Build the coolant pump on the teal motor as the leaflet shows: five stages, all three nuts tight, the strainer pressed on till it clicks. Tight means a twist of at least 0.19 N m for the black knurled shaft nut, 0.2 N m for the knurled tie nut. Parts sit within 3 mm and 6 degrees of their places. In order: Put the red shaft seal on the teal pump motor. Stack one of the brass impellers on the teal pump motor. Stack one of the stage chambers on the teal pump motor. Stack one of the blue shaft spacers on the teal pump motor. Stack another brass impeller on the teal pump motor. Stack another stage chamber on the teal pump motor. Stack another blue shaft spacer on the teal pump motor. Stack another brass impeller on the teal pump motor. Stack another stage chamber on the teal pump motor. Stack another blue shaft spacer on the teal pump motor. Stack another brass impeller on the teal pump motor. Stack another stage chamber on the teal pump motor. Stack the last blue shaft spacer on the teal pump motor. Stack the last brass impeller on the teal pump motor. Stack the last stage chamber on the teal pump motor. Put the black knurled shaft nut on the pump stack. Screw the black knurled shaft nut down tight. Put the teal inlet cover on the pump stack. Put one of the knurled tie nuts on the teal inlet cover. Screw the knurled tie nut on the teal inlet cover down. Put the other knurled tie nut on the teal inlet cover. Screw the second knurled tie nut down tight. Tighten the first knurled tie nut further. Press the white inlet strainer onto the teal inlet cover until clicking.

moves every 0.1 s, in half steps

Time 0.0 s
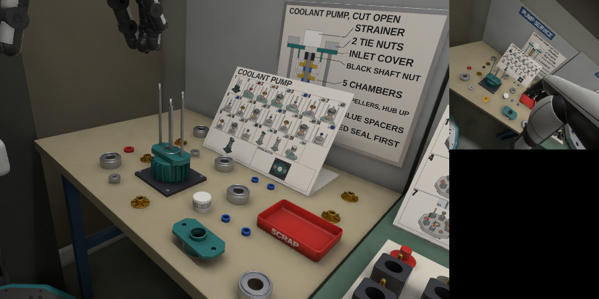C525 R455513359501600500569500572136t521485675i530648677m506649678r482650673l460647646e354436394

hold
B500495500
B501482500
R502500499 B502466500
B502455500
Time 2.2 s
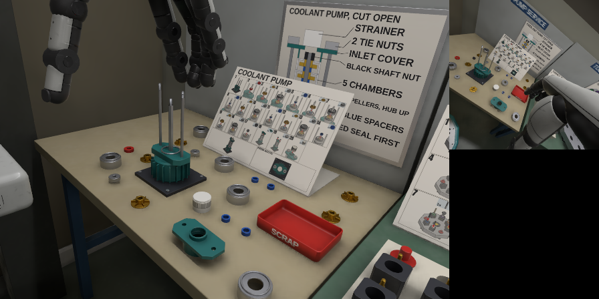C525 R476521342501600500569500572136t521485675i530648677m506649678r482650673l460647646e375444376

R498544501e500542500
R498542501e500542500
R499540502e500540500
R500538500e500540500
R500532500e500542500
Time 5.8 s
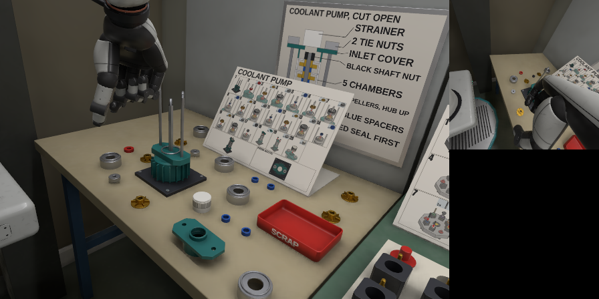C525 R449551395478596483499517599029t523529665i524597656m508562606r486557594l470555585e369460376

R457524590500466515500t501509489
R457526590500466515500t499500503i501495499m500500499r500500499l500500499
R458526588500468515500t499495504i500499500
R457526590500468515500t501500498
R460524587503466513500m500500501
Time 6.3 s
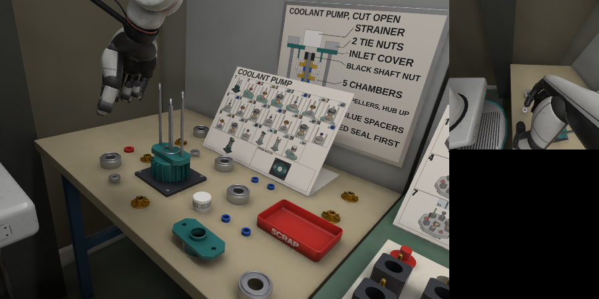C525 R437558419473592471465518592024t523532658i524595656m509562605r486557593l469555585e379460378

R466526582502466515500
R472526573500468515500t500503499i500499500
R478528569500468515500i500501500
R482530568501472513500
R485536573501478511500
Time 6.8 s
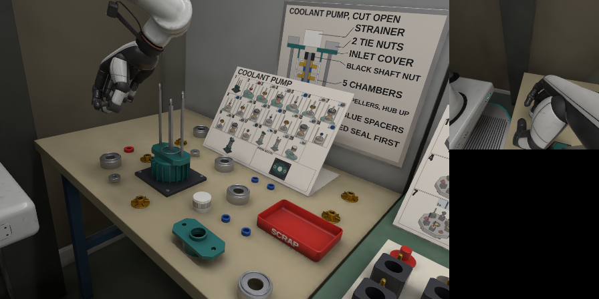C525 R430565439472588461436514576020t524537654i524596656m509561606r486557593l469555585e395463390

R487544581502480509500
R491552589502478509500i500499500
R499560591500476508500
R507564591499476510500
R512566588501476511500
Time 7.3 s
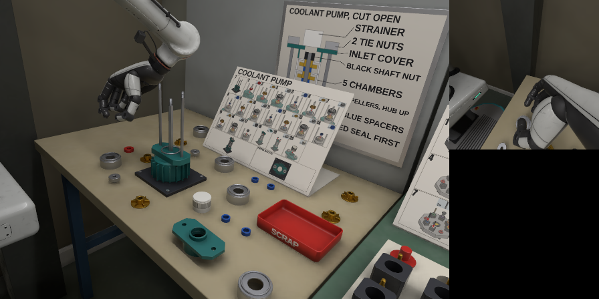C525 R429580462474584452420509559019t524538654i524595656m509561606r486557593l469555585e411476413

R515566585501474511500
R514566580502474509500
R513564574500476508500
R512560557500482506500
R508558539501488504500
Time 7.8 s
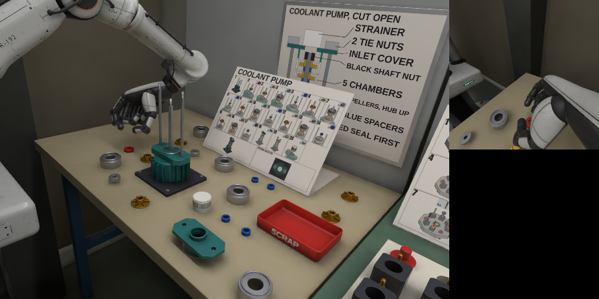C525 R432597483478581446408501540019t524538654i524595656m509561606r486557593l469555585e422502436

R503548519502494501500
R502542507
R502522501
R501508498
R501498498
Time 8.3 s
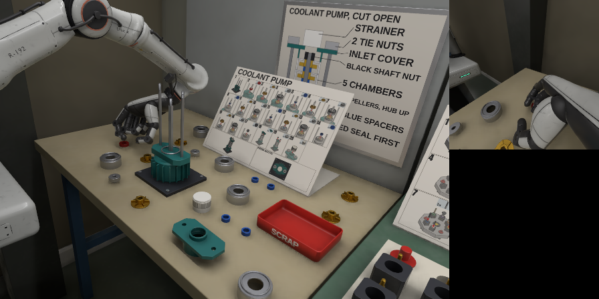C525 R433606486479581445407501537019t524538654i524595656m509561606r486557593l469555585e423509440

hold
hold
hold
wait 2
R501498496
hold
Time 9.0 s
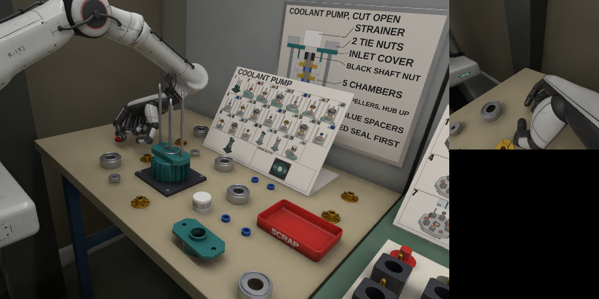C525 R433606486479581446407501537019t524538654i524595656m509561606r486557593l469555585e423509439

hold
hold
R494486507
R487478517
R470478544
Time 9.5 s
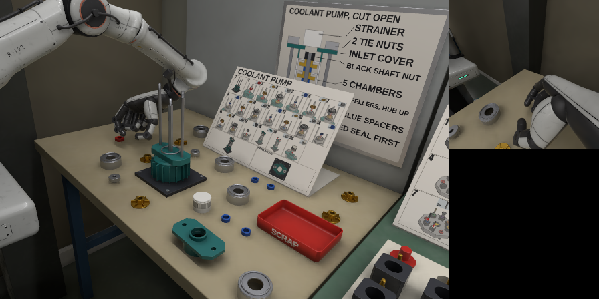C525 R431603489479581446407501537019t524538654i524595656m509561606r486557593l469555585e422509440

R453486566
R448494579
R449502573
R466516549
R485526519
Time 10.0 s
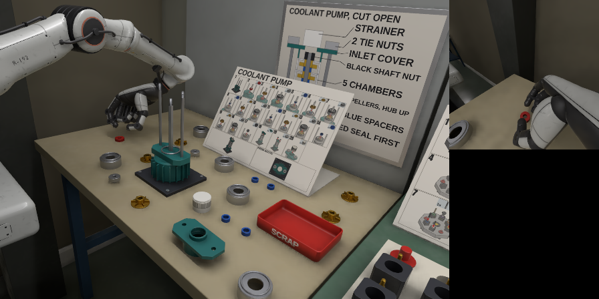C525 R420604506479581445407501537019t524538654i524595656m509561606r486557593l469555585e417519449

R498518501
hold
hold
R496506499
R492516500502500501500
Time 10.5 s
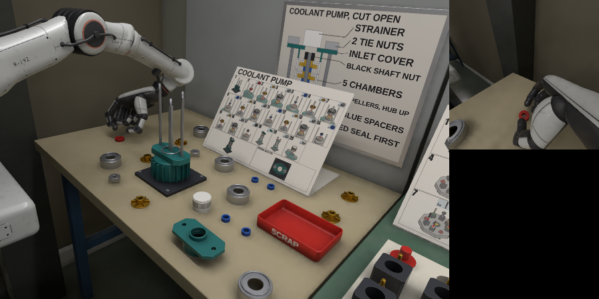C525 R419607507479581446407501537019t524538654i524595656m509561606r486557593l469555585e417520449

R489524501
R492526500502500501500
R494524498
R499518498
R500508500
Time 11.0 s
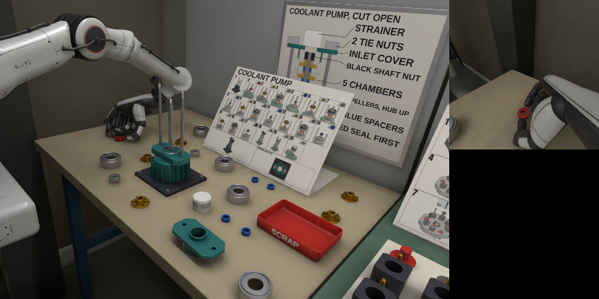C525 R418613507479581446407500537019t524538654i524595656m509561606r486557593l469555585e417523450

hold
hold
hold
Rt500504500i500495500
hold
Rt501504500i501495500
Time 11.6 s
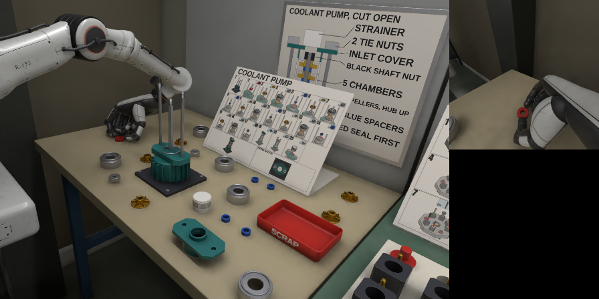C525 R418613507478581446407500537014t524541654i524592657m509561606r486557593l469555585e417524450

Ri501495500
Rt500502500i500495500
Rt500502500i500495500
Rt500500499i500498499m500501499
Rt500502499i501497498m500501497r500501498l501501498
Rm500500495r500500496l501501496
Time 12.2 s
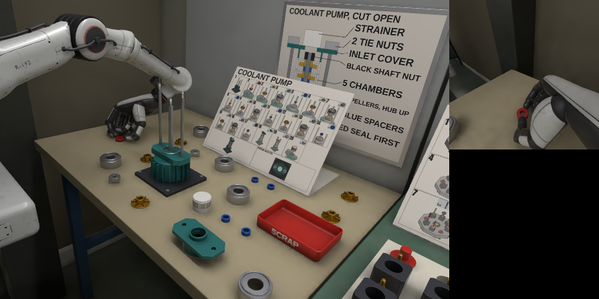C525 R418613507479582446407500537012t524542654i525588657m509562604r486557593l470556584e417524450

Rt500504499i500496499m500500495r500500496
Rt500505499i500495499m500500495r500500496l501501496
R501490496t501506498i501495498m500500496r500501496l501501497
R501476496t501507498i501494498m500500496r500501496l500501497
R506460493t501507497i501493497m500500496r500501496l500501497
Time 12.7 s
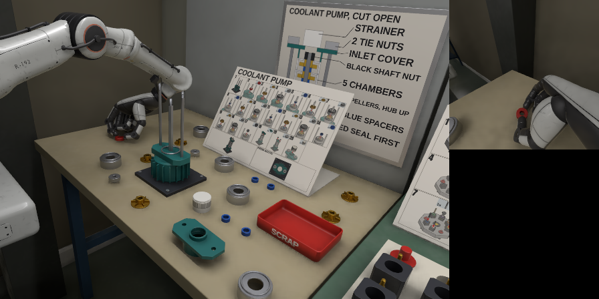C525 R418611507478581446407500537011t525542655i525587657m509562596r486558586l470558578e417522450

R513448491502502501500m500500496r500501496l500501497
R523446485500508500500m500500496r500501496l500501497
R532448480500520500500t500505498i501495498m500501497r500501497l500501497
R545444473499530502500m500502498r499502498
R559430466499536502500t500504499i501496499m500501501r499502500l501499500
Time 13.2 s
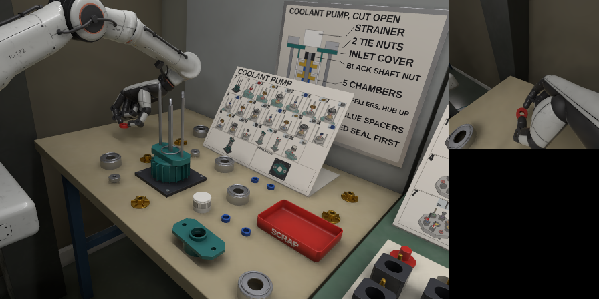C525 R425597503471582450413500549012t525542655i525587657m509563590r486559580l469559573e420510443

R567420460500536500500m500500502r500501502l501499502
R571416457500536500500i501495498m500499503r500500502
R569418458500536500500t500505498m500500501
R569418458499538502500i501494497m500500499r500500499l500500499
R567418458498536501500t500506498m500501497r500501498l500501498
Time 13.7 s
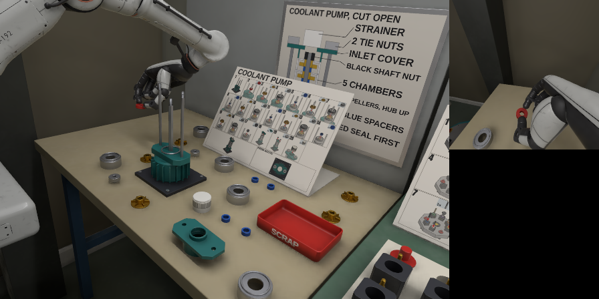C525 R443575493455582464436499577012t525542655i525587657m509563592r486560582l469558575e426494425

R567420458498536499500t500507497r500501497
R567418458500536500500i501493497
R568416456500536500500m500500499l501500499
R563422459500536500500
R561424458498536499500
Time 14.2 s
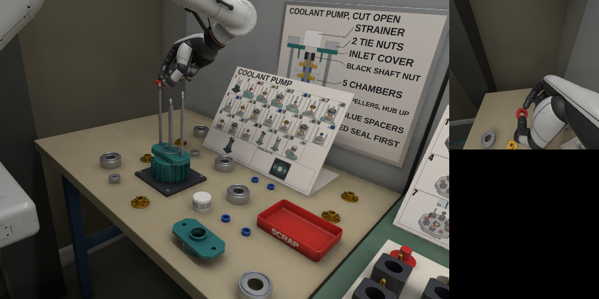C525 R461553483445581482466499594012t524542655i525587657m509564590r486560580l469559572e426484410

R553436456498534499500
R540454457500534500500
R527474445500532500500
R523488421500532500500
R516504403501534498500
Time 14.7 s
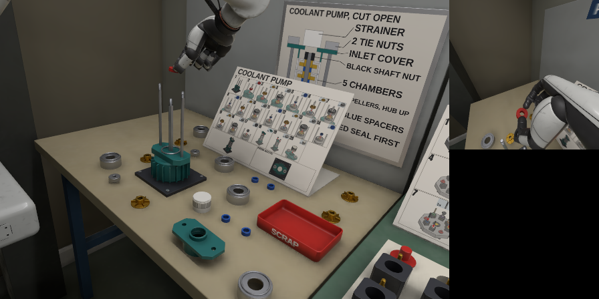C525 R472543469441581500498499600012t524542655i525587657m509564589r486560580l469559572e421475396

R503522395501534498500t500506498i501494497r499501499
R493532409498530499500i501493497
R494534430498526499500t500507497
R495530455498516499500
R498532477
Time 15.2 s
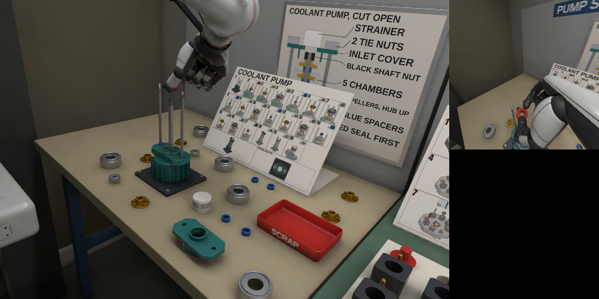C525 R472550449443581516525498597012t524542655i525587657m509564589r485561579l469559572e409467384

R498528491
Rt500506498i501494497
Rt500504498i501496498r500500501
Rm500500502r500499502l501499502
Rm500499504r500499503l501499503
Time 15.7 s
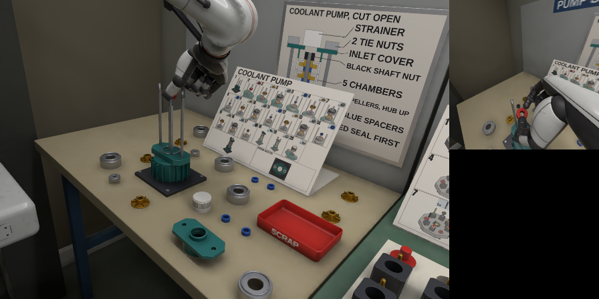C525 R472554447443581515525499597012t524542655i525587657m509564590r486560580l469559573e410467384

Rr500499503l501499503
Rm500499503
hold
hold
R498506501
R499514502
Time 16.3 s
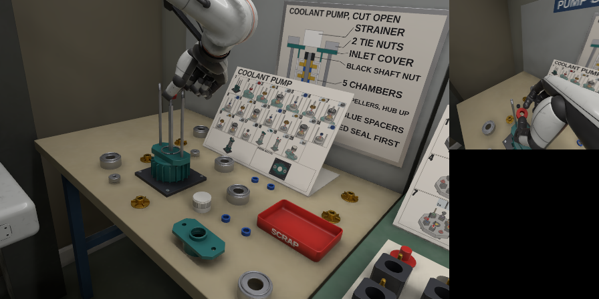C525 R472554448444581515525499597011t524542655i525587657m509562594r486559583l469558576e410467384

R499522502
R498522499
R498524499
R498526499
R498540499
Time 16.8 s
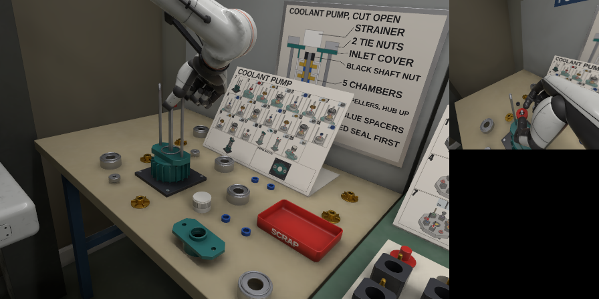C525 R472561448444581515525499597012t524542655i525587657m509562594r486559583l469558576e413469385

R496556499t501505499
R498570501m500500499
R498578501t501506498i500496498m500501498r500501499l500500499
R496582499t501507498i500495498m500501497r500501497l500501498
R496576499i501495498m500501497
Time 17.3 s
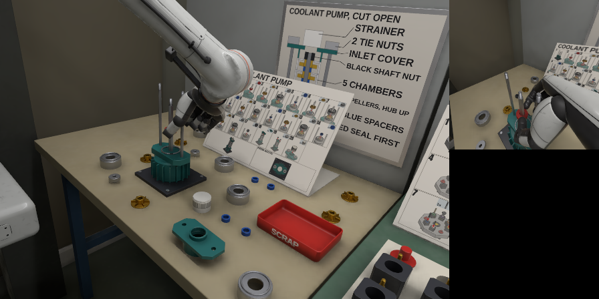C525 R472580448443581515525499597012t524541655i525586657m509563592r486560582l469558575e421473386

R498560501t501508497i501494497m500501497r500501497l500501498
R498540501
R498526501
R498516501
hold
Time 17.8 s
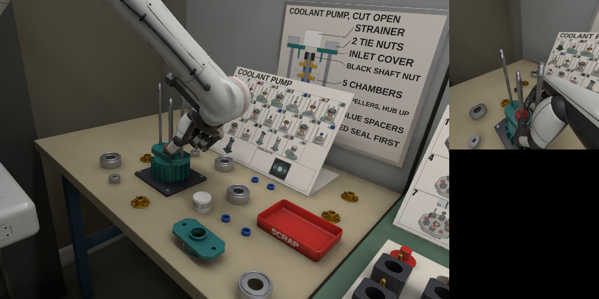C525 R472591448443581515525499597013t524541655i525586657m509564589r486561580l468559573e427477388

hold
Rt501506498i501496498
Rt500502499i500499499
Rt500499500i500501500
Rt500498500i500502500
Rt500498500i500503500
Rt500497500i500503500
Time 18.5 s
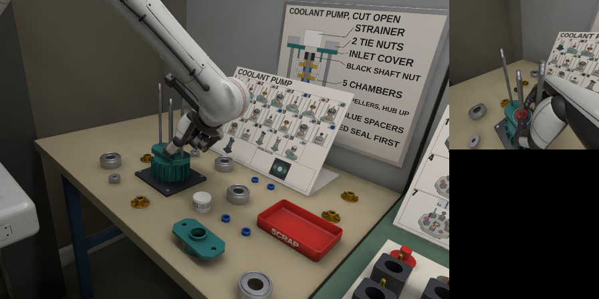C525 R472591448444581515525499597015t524539655i525588656m509564589r486561580l468559573e427477388

Rt500494501i499507500m500499502r500499502l500499502
Rm500499508r500498506l500500504
Rm500497511r500498505l501499505
Rt499498500m500499510r500498509l502496506
Rm500500507l502497505
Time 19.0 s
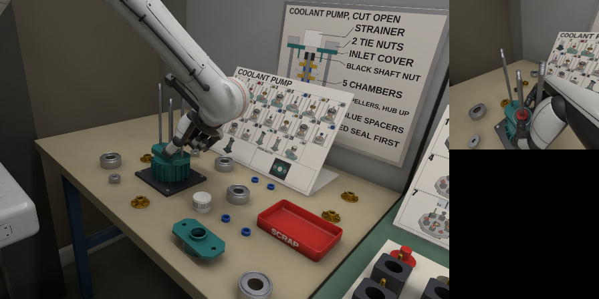C525 R472591448443581515525499597022t524535655i524595656m509561601r486558587l469557578e427477388

Rr500499506l501499505
Rt499500500m500500502l500500503
Rm500500501r500500502l500500502
Rt499501500m500500501l500500502
R498496499
R498484499t500502500
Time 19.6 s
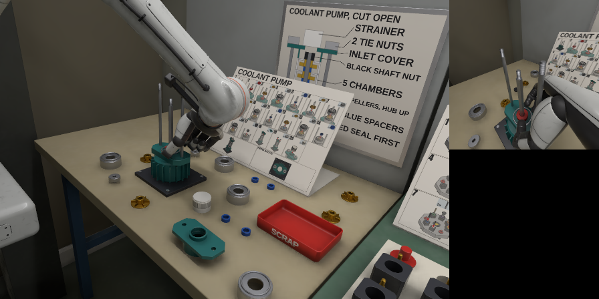C525 R472591448444581515525499597023t523534655i524595656m509562605r486557593l469555585e426477388

R498464499t500501500
R498434499t500501500
R498410499
R498398499
R498396499
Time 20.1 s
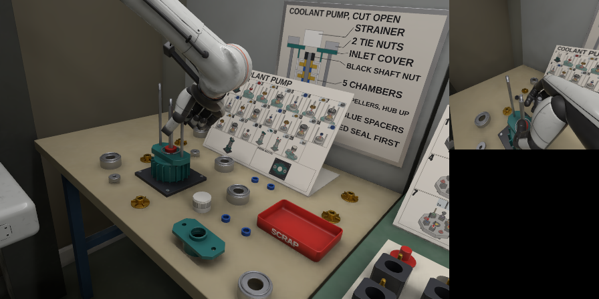C525 R472573448444581516525499597022t523536655i524595656m509562605r486557594l469555585e417471386

R498394499499500502500t501501499
R499392498t501501500
R494396484499502502500t501502500
R486408467500504500500
R473432439498508499500
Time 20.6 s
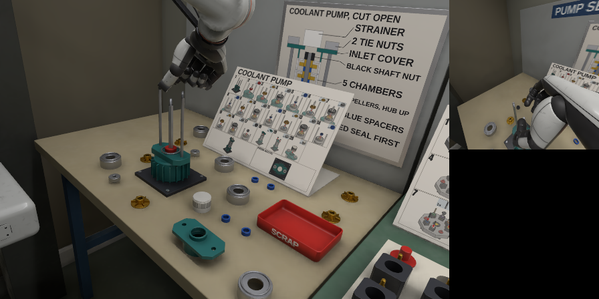C525 R470545445445582517528499596020t524537654i524595656m509562605r486557594l469555585e404465382

R462462416498512499500
R459498406498514499500
R459528406498512499500
R461554415496510499500
R466568427496510499500
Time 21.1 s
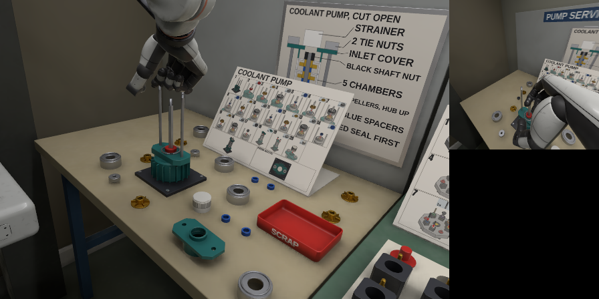C525 R461547422450584523540499592020t524538654i524595656m509562605r486557594l469555585e387460376

R474578443496506499500
R482584458496504499500
R490590477
R496588493
R498588499
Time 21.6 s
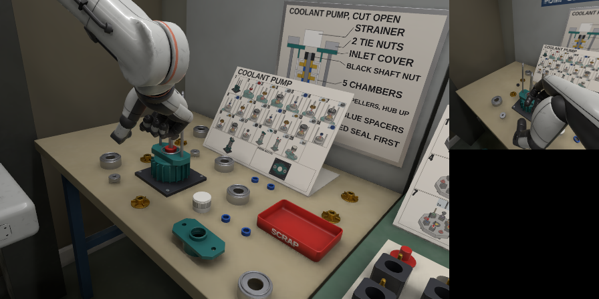C525 R457570412451584524544500590020t524538654i524595656m509562605r486557594l469555585e393461374

R498588499
R498586499
R498586501
R498586501
R500582500
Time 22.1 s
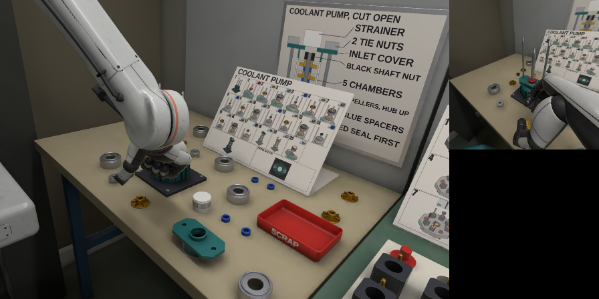C525 R457594412451584523543500590020t524538654i524595656m509562605r486557594l469555585e409467373

R500564500
R498544499
R498520499
hold
hold
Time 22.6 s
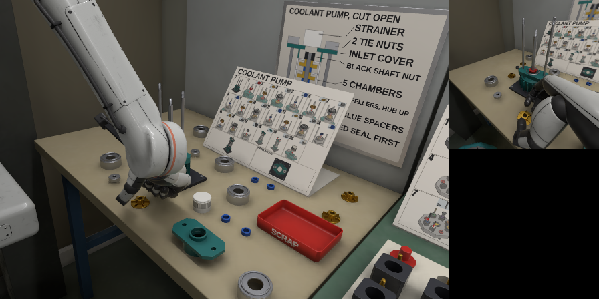C525 R457605412451584524544500590020t524538654i524595656m509562605r486557594l469555585e417470372

R500498500500500500500
hold
hold
R501506502t500502500i500497500
R505514505t500501500i500499500
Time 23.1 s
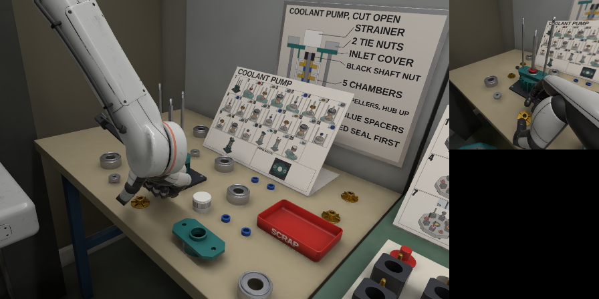C525 R457605412451584523544500590019t524538654i524595656m509562605r486557594l469555585e417471372

R506522508501500498500t500503499i500497499m500500498r500500498l501500498
R506526508t500503500i500498500m500500501r500500501l501500500
R501524502t500501500i500498500m500500501r499500500l501500500
R500518500r500500501l500500501
Ri500499500
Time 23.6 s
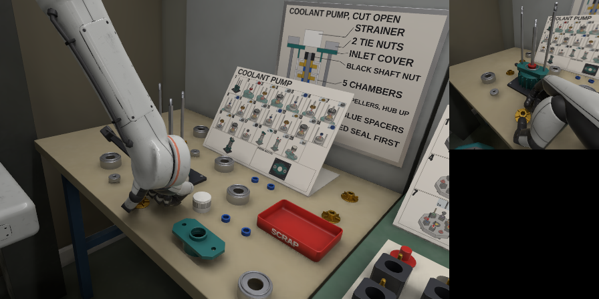C525 R458611414452584524543500590015t524541654i524592656m509562605r486557593l470555585e423474372

Rt500503499i500496499m500500497r500500498l500500498
R498498499t500501500i500499500m500501500r499500500l501500500
Rm500500501r500500501
Rt500501501i500498501l500500501
Rt500504500i500495500
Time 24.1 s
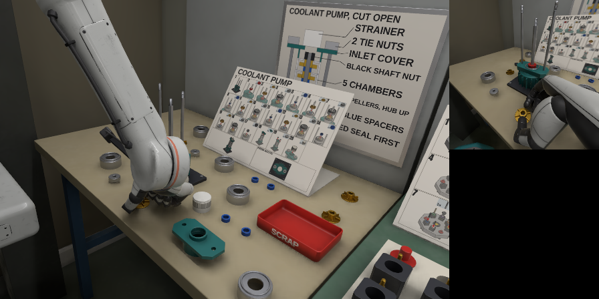C525 R458612414452584524544500590012t524542655i525590657m509561605r486557594l470555585e423474372

Ri501495500
Rt500504500i501494500
Ri501495500
Rt500502501i500495500
Rt500503500i500500499
Rt500502498i500496497m500500499r500500499l501500499
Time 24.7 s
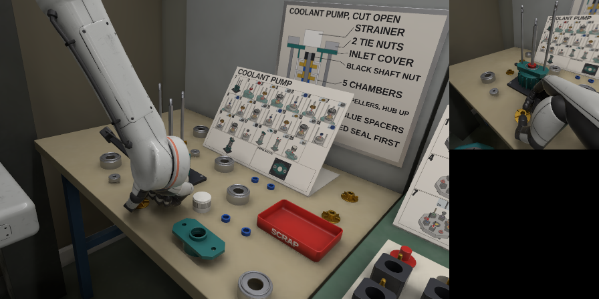C525 R458611414452584524544500590004t524547655i526584657m509561605r486557594l470555585e423474372

Ri501496498m500500497r500500497l501501497
Rt501503499i501495499m500500496r500500496
Rt501504499m500500496r500500496l500500497
Rt501506498i501495498m500500495r500500496l500500496
Ri501494498m500500495r500500496
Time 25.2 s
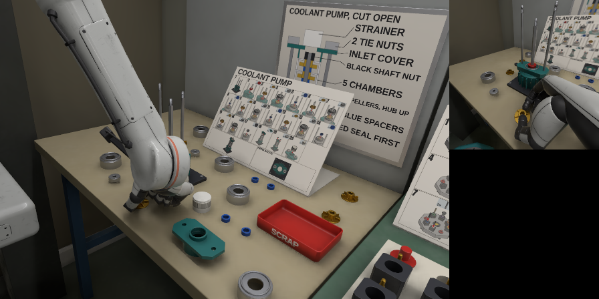C525 R458611414452584524544500590004t525547655i526582657m509562598r486557588l470556579e423474372

R498498501t501507497m500500496r500501496l501501497
R498486501m500500496r500501496l501501497
R498470499m500500496r500501496l501501497
R500452500i501494497m500500496r499501496l500501497
R500440500m500501497l500501497
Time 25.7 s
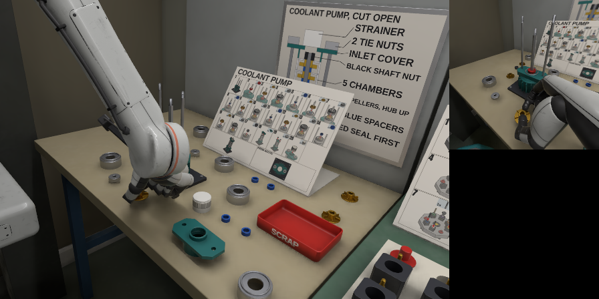C525 R458604414452585524544499590004t524547655i526582657m509562592r486558582l470558574e418471372

R500436500t501508497i501492496m500502498r499502498l500501498
R500438500t501510496i501491495m500502498r500502498
R500440500t501511495i501490494l500501499
R500440500t502512495i502489494r500502499
R500438500t502513494i502488494
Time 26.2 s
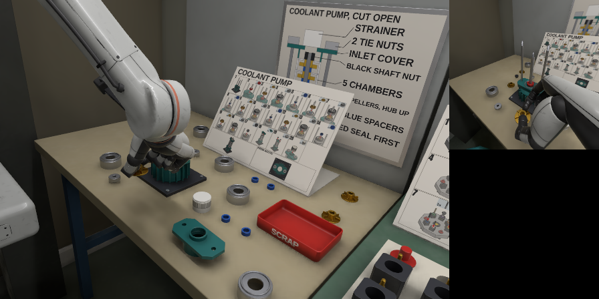C525 R458587414453585524544499590005t524547655i526582657m509564589r486561580l469560572e405465373

R498438499
R498438499t502514493i502487493
R500438500
R500440500
R499440502
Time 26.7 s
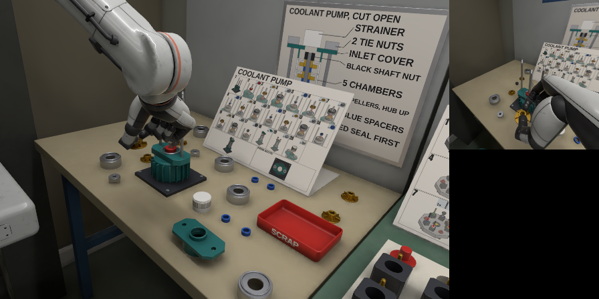C525 R458570414453585524544499590005t524547655i525582657m509564589r486561580l469560572e394462374

R500438506501498502500
R505436514
R514430533499494502500
R520424551499490502500
R527422563500488500500
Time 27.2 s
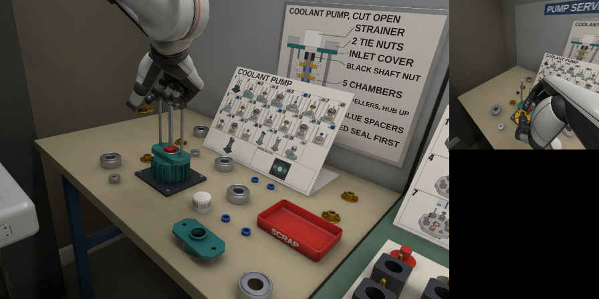C525 R461551422451585520539500592005t524547655i525582657m509564589r486561580l469560572e388461376

R529428570502488501500
R534452583502488501500
R536482590502486501500
R535514586502486501500
R529538570502490501500
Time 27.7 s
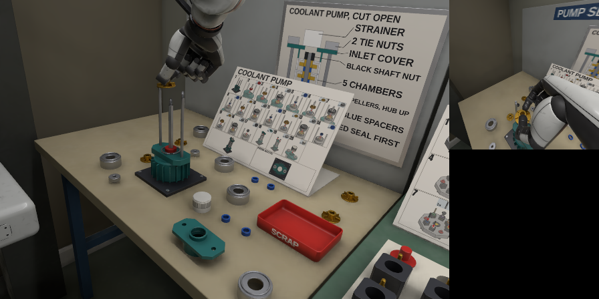C525 R470545444448584513526501597005t524547655i525582657m509564589r486561580l469560572e401464381

R516544540
R505538514504500499500
R498522499
R499508498
hold
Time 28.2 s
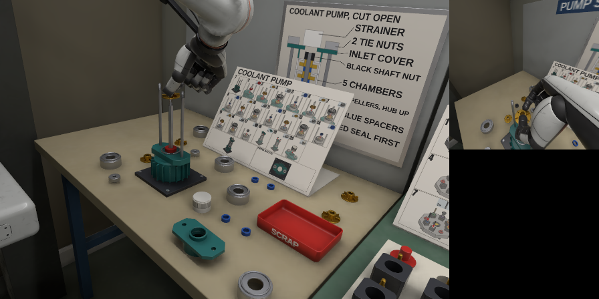C525 R472552448448584514525500597005t524547655i525582657m509564589r486561580l469560572e407466384

hold
R499504498501510498500
R497510497501516498500
R495516497500512500500
R498522499500506500500
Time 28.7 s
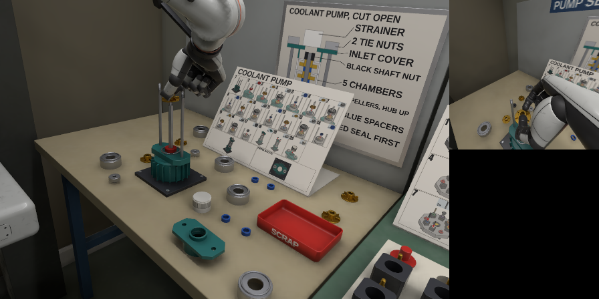C525 R472555448449584518532499595005t524547655i525582657m509564589r486561580l469560572e404465383

R500524500
R499526498
R499532498
R498544499
R498560499
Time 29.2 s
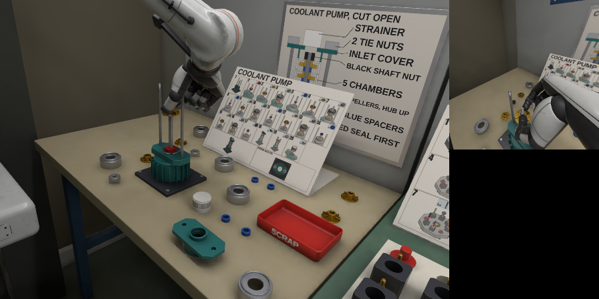C525 R472565448449584518533499594005t524547655i525582657m509564589r486561580l469560572e408466383

R498576499
R498580499
R498574499
R498556499
R498540499499502498500
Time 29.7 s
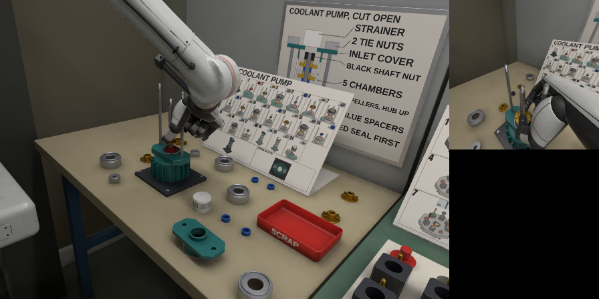C525 R472584448449584519533499594005t524547655i525582657m509564589r486561580l469560572e417471385

R498524499
R498514499
hold
Rt503515493
hold
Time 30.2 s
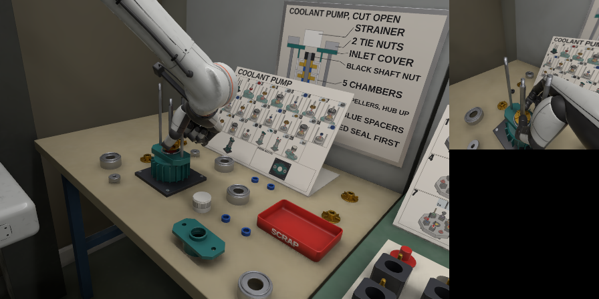C525 R472587448450584519534499594005t524547655i525582657m509564589r486561580l469560572e419472386

hold
Rt501508497i501493497
Rt499500500i500499500
Rt500499500i500501500
Rt500498500i500502500
